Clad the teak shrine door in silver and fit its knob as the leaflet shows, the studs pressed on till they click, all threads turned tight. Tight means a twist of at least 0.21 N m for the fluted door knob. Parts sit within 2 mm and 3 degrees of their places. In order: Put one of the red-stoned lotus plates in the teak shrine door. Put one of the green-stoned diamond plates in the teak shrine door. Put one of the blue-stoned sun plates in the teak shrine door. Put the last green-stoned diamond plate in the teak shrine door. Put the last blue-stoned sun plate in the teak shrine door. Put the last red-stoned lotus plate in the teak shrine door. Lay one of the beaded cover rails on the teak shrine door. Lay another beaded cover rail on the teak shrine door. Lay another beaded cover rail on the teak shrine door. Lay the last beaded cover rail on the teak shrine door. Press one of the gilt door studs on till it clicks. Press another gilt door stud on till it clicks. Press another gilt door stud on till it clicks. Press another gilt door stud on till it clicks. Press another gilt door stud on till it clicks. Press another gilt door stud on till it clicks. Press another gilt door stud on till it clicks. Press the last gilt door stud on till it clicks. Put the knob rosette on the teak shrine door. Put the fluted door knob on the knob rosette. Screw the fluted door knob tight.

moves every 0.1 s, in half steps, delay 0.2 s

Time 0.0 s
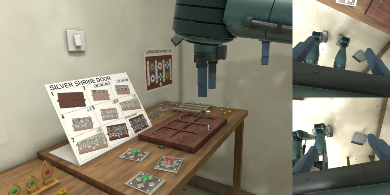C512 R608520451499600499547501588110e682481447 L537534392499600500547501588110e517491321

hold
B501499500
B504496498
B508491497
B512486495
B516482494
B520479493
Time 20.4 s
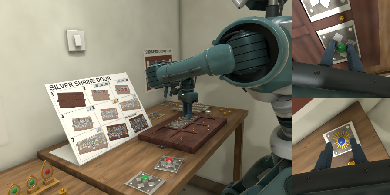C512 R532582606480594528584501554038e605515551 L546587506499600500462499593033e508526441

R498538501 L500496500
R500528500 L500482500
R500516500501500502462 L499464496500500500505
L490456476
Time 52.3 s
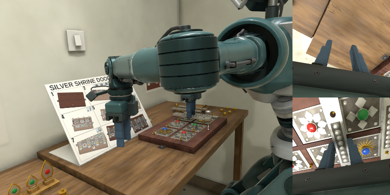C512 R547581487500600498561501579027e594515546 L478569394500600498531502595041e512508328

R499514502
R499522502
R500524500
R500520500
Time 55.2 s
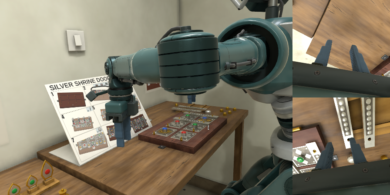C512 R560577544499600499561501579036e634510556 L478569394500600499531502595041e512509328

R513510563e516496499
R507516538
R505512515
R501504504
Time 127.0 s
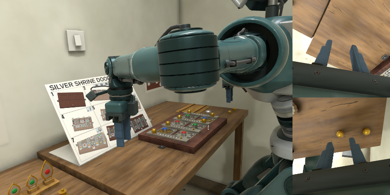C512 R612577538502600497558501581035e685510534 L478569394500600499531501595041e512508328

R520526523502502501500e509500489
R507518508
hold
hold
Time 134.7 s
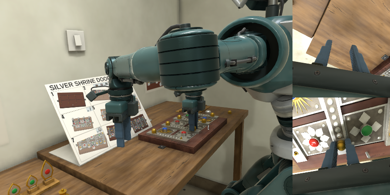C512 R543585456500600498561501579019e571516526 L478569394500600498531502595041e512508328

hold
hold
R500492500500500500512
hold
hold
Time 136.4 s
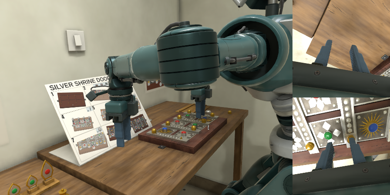C512 R557577476500600499556501583035e589509544 L478569394500600498531502595041e512507328

R560500588502488499500
R560500588501488498500
R562500588501488498500
R566500585502488499500
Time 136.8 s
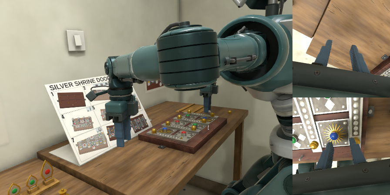C512 R570577496499600498548502587035e616507554 L478569394500600499531501595041e512507328

R570500579500488500500
R573500576500488500500
R579500572501488498500
R583502567501490498500
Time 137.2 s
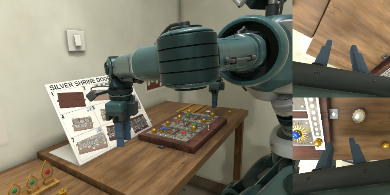C512 R586577517499600498539502592035e655507552 L478569394500600499531501595041e512507328

R584506562500492500500e618516435
R578512556500492500500e598516430
R553520536e556508456
R526528517501498498500e519504482
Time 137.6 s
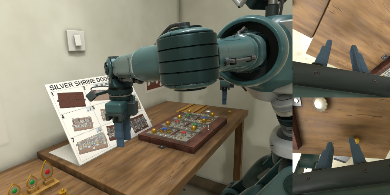C512 R605578531499600499532502595035e681510538 L478569394500600499531501595041e512508328

R508520506
hold
R500500500
hold
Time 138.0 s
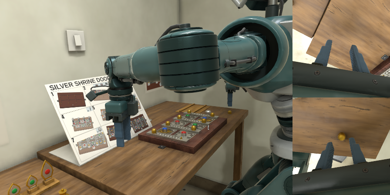C512 R610582535499600499530501595035e684510535 L478569394500600499531502595041e512508328

R500502500
R502512499
R502522499
R500538500501498502500
R500548500
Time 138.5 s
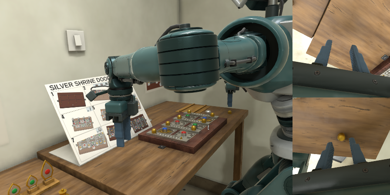C512 R610583535500600499531501595035e683510536 L478569394500600498531502595041e512508328

R502538499500500500500
R500524500
R500512500
hold
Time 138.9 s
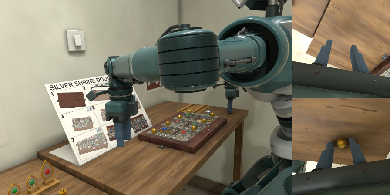C512 R611592535499600499530501595035e681510538 L478569394500600498531502595041e512508328

hold
R500498500500500500465
hold
hold
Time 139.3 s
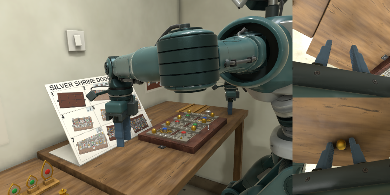C512 R611593535499600499530501595035e681510538 L478569394500600498531502595041e512508328

hold
hold
hold
hold
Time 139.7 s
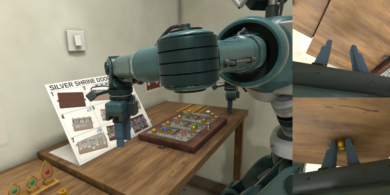C512 R611593535499600499530501595019e681510538 L478569394500600498531502595041e512508328

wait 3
R500498500
R500482500
R498460499
R487436491
R472424483
R451444469
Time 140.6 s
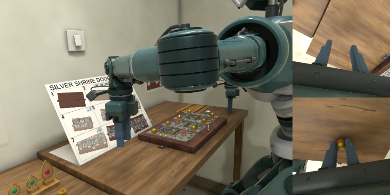C512 R610589535499600499530501595019e682510537 L478569394500600498531502595041e512508328

R430472455
R420490443
R420496437e377484556 Le502500499
R425500431e369484544
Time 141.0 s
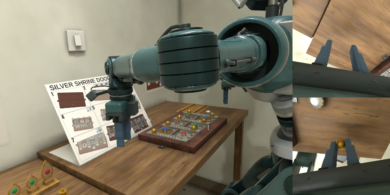C512 R598577527500600499530501595019e666508548 L478569394500600498531502595041e512508328

R425500427501500502500e368488534
R430500423e365494518
R434500420e363498504
R437500417e365502491
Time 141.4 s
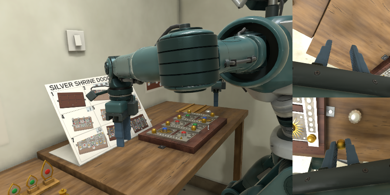C512 R581577511500600499530501595019e636505556 L478569394500600498531502595041e512508328

R439500416e373502480
R441500416e377502468
R441500416
R441500416
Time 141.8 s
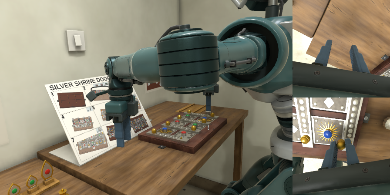C512 R567576492500600499530501595019e606506552 L478569394500600498531502595041e512508328

R443500415
R442500413
R443500415
R443500415
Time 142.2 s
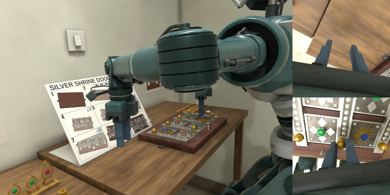C512 R555577476501600499530501595019e588507543 L478569394500600498531502595041e512508328

R443500415
R441500416
R441500416
R443502417
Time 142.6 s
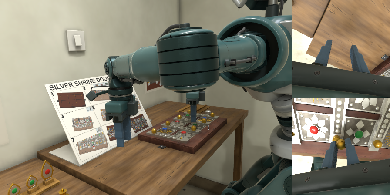C512 R542577457501600499530501595019e570510526 L478569394500600498531502595041e512508328

R447506424
R463516447
R479522471
R489516491
